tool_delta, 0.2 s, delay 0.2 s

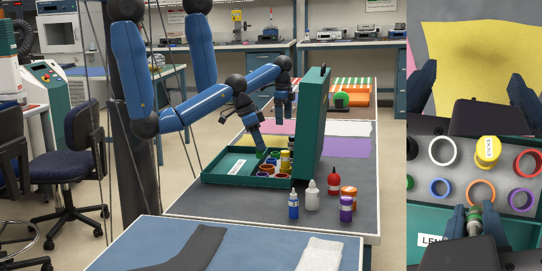R 166 479 1508, 34 94 -2, -2 -1 -100, 23. L 303 484 1869, 0 100 0, -48 0 -88, 94. Base. Camera 586, -2 28 96, 100 6 0

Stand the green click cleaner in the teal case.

R540419516506500484494 L500500500
